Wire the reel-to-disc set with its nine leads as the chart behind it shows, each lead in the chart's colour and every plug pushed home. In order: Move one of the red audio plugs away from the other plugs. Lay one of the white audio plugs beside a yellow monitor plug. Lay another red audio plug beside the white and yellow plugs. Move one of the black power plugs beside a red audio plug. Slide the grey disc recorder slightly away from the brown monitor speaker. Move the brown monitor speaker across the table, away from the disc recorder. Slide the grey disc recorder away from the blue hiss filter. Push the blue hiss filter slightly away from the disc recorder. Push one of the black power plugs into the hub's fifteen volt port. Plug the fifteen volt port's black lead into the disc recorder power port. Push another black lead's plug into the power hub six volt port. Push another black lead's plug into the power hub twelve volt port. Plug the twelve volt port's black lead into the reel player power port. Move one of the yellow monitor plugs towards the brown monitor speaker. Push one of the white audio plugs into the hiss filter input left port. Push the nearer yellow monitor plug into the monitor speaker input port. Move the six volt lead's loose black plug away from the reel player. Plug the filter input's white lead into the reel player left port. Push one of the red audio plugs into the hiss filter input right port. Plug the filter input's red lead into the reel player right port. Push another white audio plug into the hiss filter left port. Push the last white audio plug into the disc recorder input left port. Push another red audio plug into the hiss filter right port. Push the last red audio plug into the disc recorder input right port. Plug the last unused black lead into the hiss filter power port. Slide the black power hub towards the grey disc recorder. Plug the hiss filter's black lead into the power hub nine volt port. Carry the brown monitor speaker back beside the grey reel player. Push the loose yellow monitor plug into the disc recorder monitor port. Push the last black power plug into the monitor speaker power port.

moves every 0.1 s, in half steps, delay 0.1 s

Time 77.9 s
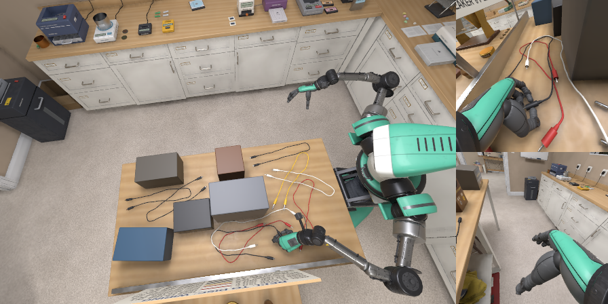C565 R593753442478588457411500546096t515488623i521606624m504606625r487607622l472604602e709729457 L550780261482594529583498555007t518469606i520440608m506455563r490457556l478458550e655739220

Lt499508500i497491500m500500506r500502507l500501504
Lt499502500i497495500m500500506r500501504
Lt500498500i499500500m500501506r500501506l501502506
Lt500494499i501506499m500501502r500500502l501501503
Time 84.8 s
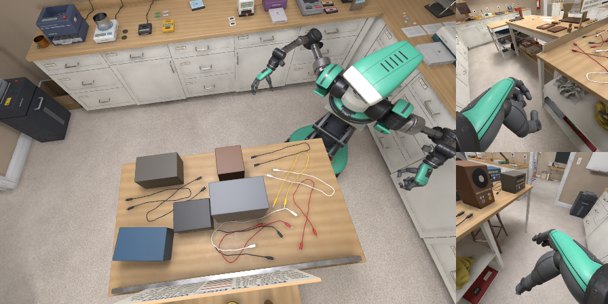C565 R541753468510588453402500479096t515488623i521606624m504606625r487607622l472604602e621729554 L698754323452587507513500599014t518474607i517433608m507457574r490459566l478461559e784759385

B507449546
L498498501 B508444550
B509440554
B509437558
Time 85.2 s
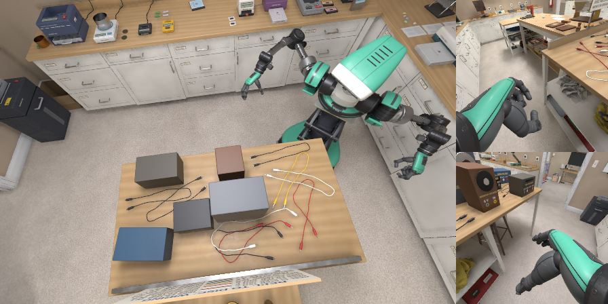C565 R522753458517588455406500465096t515488623i521606624m504606625r487607622l472604602e584729555 L700754339451587499498500600014t518474607i517433608m507457574r490459566l478461559e774759417

B509434561
B510432563
B511430564
B511430564
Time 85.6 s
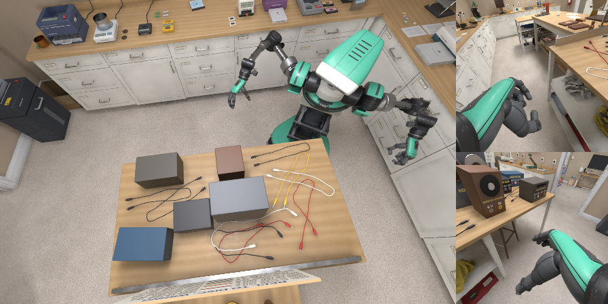C565 R505753445524588458413500451096t515488623i521606624m504606625r487607622l472604602e555729551 L699754355452587492483500599014t518474607i517433608m507457574r490459566l478461559e762759440

B510429565
B510430565
B510431564
L499500498 B510433561
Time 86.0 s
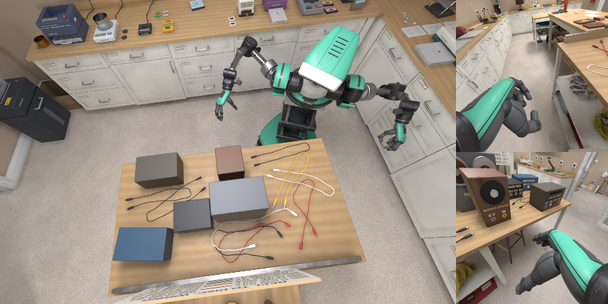C565 R487753426531588463424500435096t515488623i521606624m504606625r487607622l472604602e516729539 L694754374455587483465500594014t518474607i517433608m507457574r490459566l478461559e740759469

B510435559
B509438556
B508442553
B507447549
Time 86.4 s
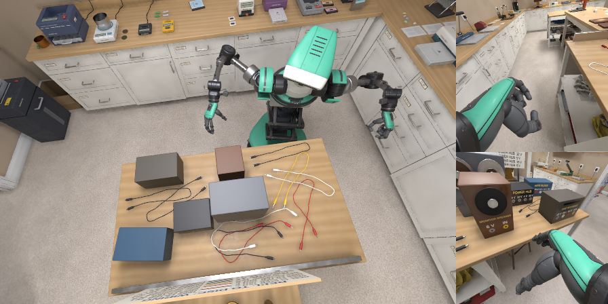C565 R473753406537588469436500423096t515488623i521606624m504606625r487607622l472604602e483729522 L686754390458587475449500586014t518474607i517433608m507457574r490459566l478461559e716759492

B507452544
B506457539
B505463534
B503469529
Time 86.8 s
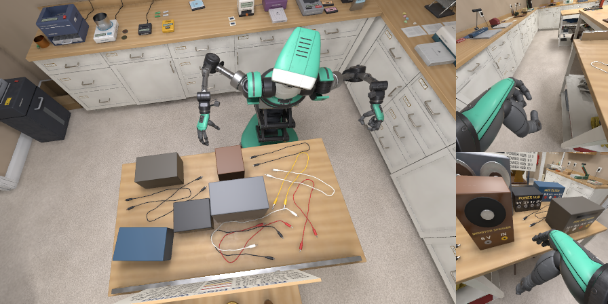C565 R466753389541588475447500415096t515488623i521606624m504606625r487607622l472604602e460729506 L679754401462587470438500579014t518474607i517433608m507457574r490459566l478461559e695759506

B502475523
B502482516
B501489510
hold
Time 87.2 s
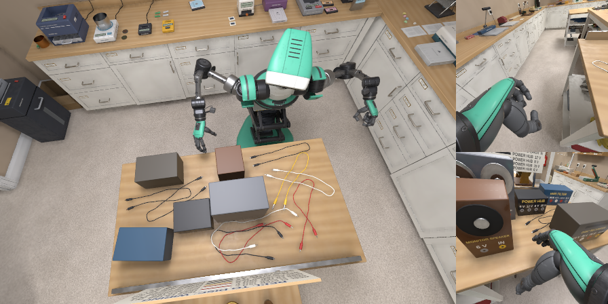C565 R462753380543588477453500412096t515488623i521606624m504606625r487607622l472604602e449729496 L675754407464587467433500574014t518474607i517433608m507457574r490459566l478461559e683759513

B500498501
hold
B500497500
B500496499
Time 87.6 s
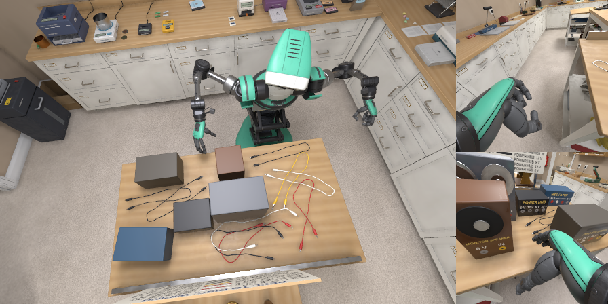C565 R462753379543588478454500411096t515488623i521606624m504606625r487607622l472604602e447729495 L674754408464587467432500573014t518474607i517433608m507457574r490459566l478461559e681759513

B500495500
B500495500
B500493500
B500492500
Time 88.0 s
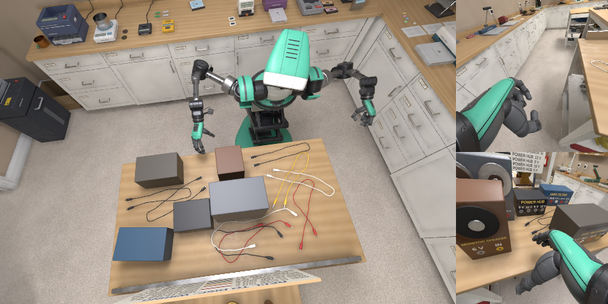C565 R460753378543588478454500411096t515488623i521606624m504606625r487607622l472604602e444729494 L672754407464587467432500574014t518474607i517433608m507457574r490459566l478461559e678759513

B500491500
B500491500
B500490500
B500490500
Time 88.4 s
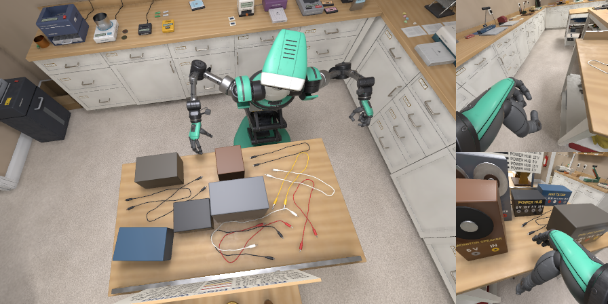C565 R457753378543588478454500411096t515488623i521606624m504606625r487607622l472604602e442729494 L669754407464587467432500574014t518474607i517433608m507457574r490459566l478461559e676759513

B500489500
B500489500
B500489500
B500489500
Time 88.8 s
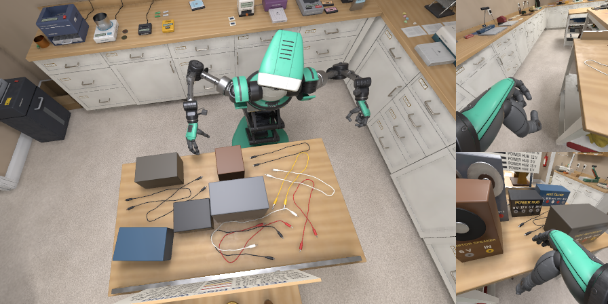C565 R452753377543588478454500411096t515488623i521606624m504606625r487607622l472604602e437729493 L664754406464587467432500574014t518474607i517433608m507457574r490459566l478461559e671759512

B500489500
B500489500
B500490499
B500490500
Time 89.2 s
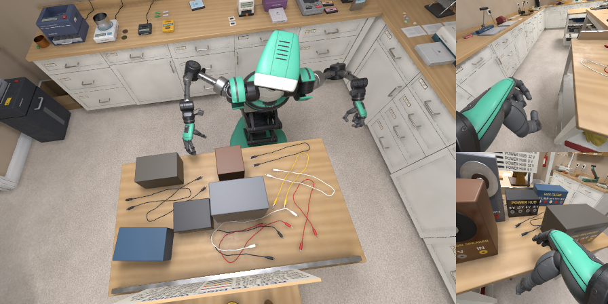C565 R448753377543588478454500411096t515488623i521606624m504606625r487607622l472604602e433729493 L660754405464587467432500574014t518474607i517433608m507457574r490459566l478461559e667759512

B500491500
B500491500
B500492500
B500493500
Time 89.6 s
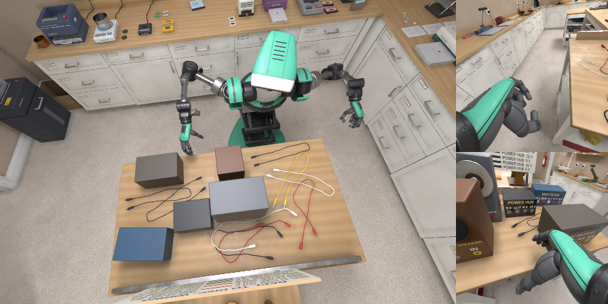C565 R444753376543588478454500411096t515488623i521606624m504606625r487607622l472604602e429729493 L656754405464587467432500574014t518474607i517433608m507457574r490459566l478461559e663759511

B500494500
B500495500
B500496500
B500497500
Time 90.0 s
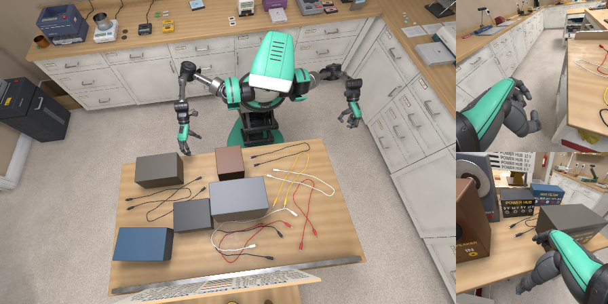C565 R441753376543588478454500411096t515488623i521606624m504606625r487607622l472604602e426729492 L653754405464587467432500574014t518474607i517433608m507457574r490459566l478461559e660759511

hold
hold
hold
hold
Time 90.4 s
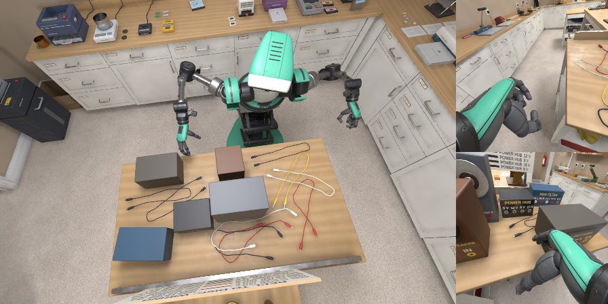C565 R440753376543588478454500411096t515488623i521606624m504606625r487607622l472604602e425729492 L652754404464587467432500574014t518474607i517433608m507457574r490459566l478461559e659759511

B500499500
B500498500
hold
B500498500
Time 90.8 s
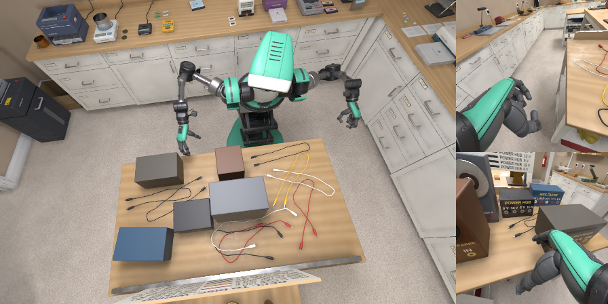C565 R440753376543588478454500411096t515488623i521606624m504606625r487607622l472604602e425729492 L652754404464587467432500574014t518474607i517433608m507457574r490459566l478461559e659759511

B500497500
B500497500
B500497500
B500496500
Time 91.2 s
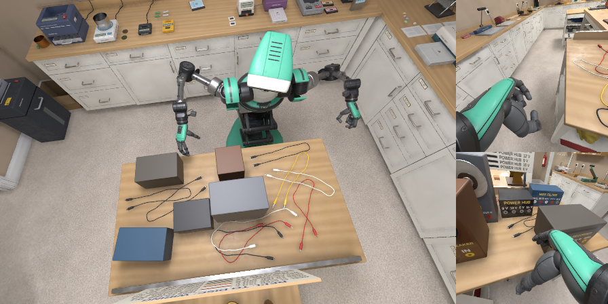C565 R439753376543588478454500411096t515488623i521606624m504606625r487607622l472604602e424729492 L651754404464587467432500574014t518474607i517433608m507457574r490459566l478461559e658759510

B500496500
B500496500
B500496500
B500496500
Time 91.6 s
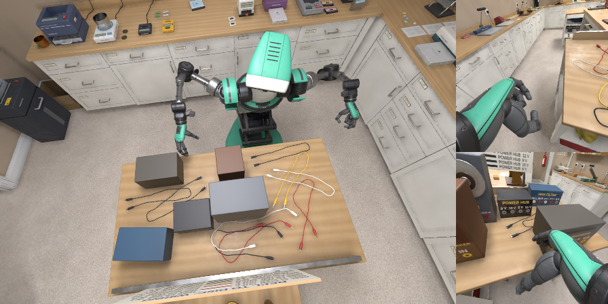C565 R437753376543588478454500411096t515488623i521606624m504606625r487607622l472604602e422729492 L649754404464587467432500574014t518474607i517433608m507457574r490459566l478461559e657759510

B500495500
B500495500
B500495500
B500495499
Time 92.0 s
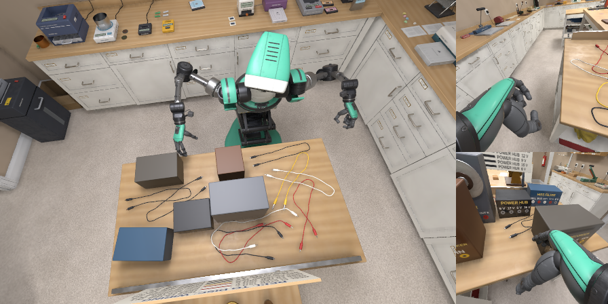C565 R436753375543588478454500411096t515488623i521606624m504606625r487607622l472604602e420729491 L648754404464587467432500574014t518474607i517433608m507457574r490459566l478461559e655759510

B500494500
B500494500
Rm498504499 B500494500
Rm497506498 B500494499
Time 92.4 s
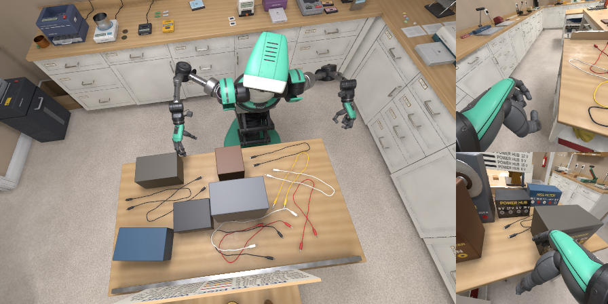C565 R434753375542588478454499411096t515488623i521606624m506602627r487607622l472604602e418729491 L646754404464587467432500574014t518474607i517433608m507457574r490459566l478461559e652759510

Rm496508498 B500494500
Rm496510497 B500494500
Rm495512496 B500494500
Rm495513495 B500494499
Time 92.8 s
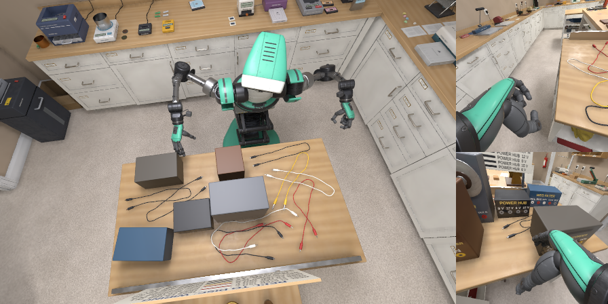C565 R433753375542588478455499411096t515488623i521606624m508599627r487607622l472604602e416729491 L643754404464587467432500574014t518474607i517433608m507457574r490459566l478461559e650759509

Rm494515495 B500495500
Rm494516494 B500495500
Rm493519494 B501495500
Rm492520494 B501494500
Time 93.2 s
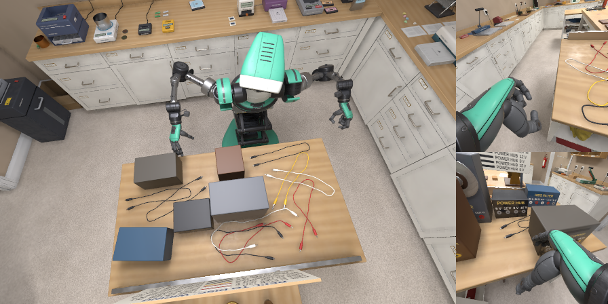C565 R430753376542588477455499411096t515488623i521606624m506598626r487607622l472604602e413729491 L641754403464587467432500574014t518474607i517433608m507457574r490459566l478461559e647759509

Rm492521494 B500495500
Rm492523493 B500495500
Rm491524492 B500496500
Rm492525492 B500495500
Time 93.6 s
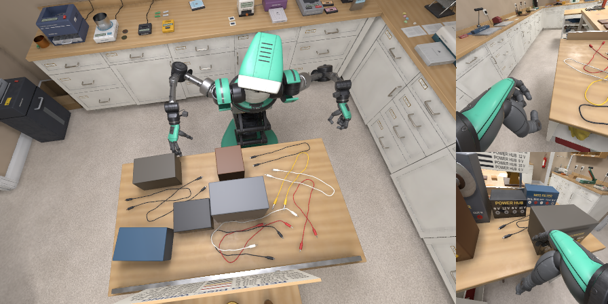C565 R428753375542588477455499411096t515488623i521606624m504599626r487607622l472604602e412729491 L639754403464587467432500574014t518474607i517433608m507457574r490459566l478461559e646759509

Rm492526491 B500496500
Rm493527491 B500496500
Rm494528490 B500497500
Rm494529490 B500497500
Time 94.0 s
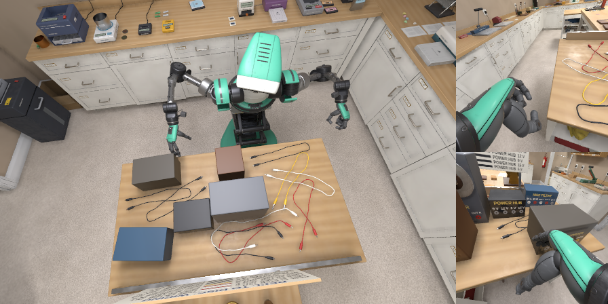C565 R427753375542588478455499411096t515488623i521606624m503600626r487607622l472604602e410729491 L637754403464587467432500574014t518474607i517433608m507457574r490459566l478461559e644759508

Rm495524490 B500497500
Rm496525491
B500498500
hold
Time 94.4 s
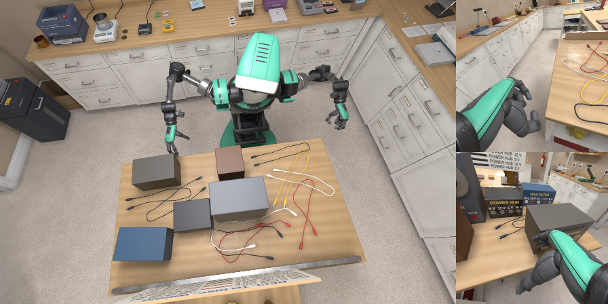C565 R424753375542588478453500412096t515488623i521606624m498609623r486607622l472604602e409729491 L636754402464587467432500574014t518474607i517433608m507457574r490459566l478461559e643759508

Rm500521493 B500499501
Rm501521493
Rm502520494 B500499500
Rm503520494
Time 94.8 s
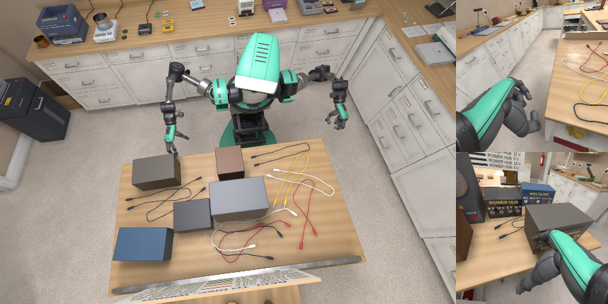C565 R424753375542588478453500412096t515488623i521606624m498609624r486607622l472604602e409729491 L635754403464587467432500574014t518474607i517433608m507457574r490459566l478461559e642759508

Rm504519495 B500499500
Rm504520495 B500498501
Rm505519495 B500496500
Rm506519494 B500494500
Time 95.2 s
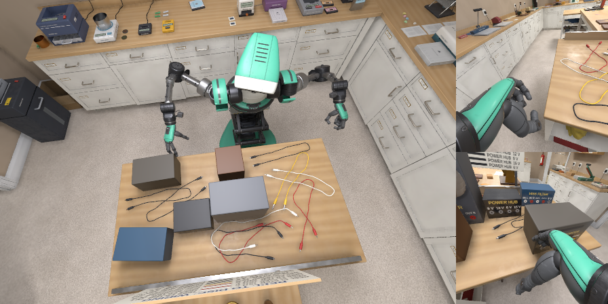C565 R423753375542588478453500412096t515488623i522605624m500607625r487607622l472604602e408729490 L635754403464587467432500574014t518474607i517433608m507457574r490459566l478461559e642759508

Rm506519494 B500493500
Ri497504499m507520494 B500492500
B500491500
Ri495507497m506523493 B500490500
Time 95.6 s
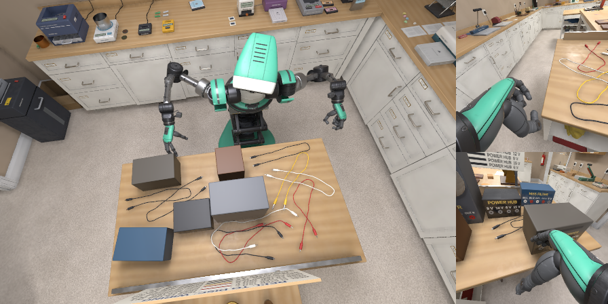C565 R421753375543588478454501411096t515488623i526600626m504604626r487607622l472604602e404729490 L632754402464587467432500574014t518474607i517433608m507457574r490459566l478461559e638759508

Ri494509497m505524492 B500489499
Ri491512495 B500489499
Ri491515494m503524491 B500489500
Ri495514494m502519493 B500490501
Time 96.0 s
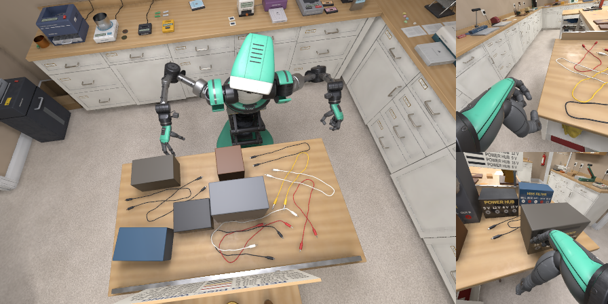C565 R416753374543588478454500411096t515488623i521599626m507609625r487607622l472604602e401729489 L628754402464587467432500574014t518474607i517433608m507457574r490459566l478461559e635759507

Ri498513494m501519493 B500490500
Ri498514494m501518493 B500491500
Rm500517494 B500491500
Ri499514494m499516494 B500493500
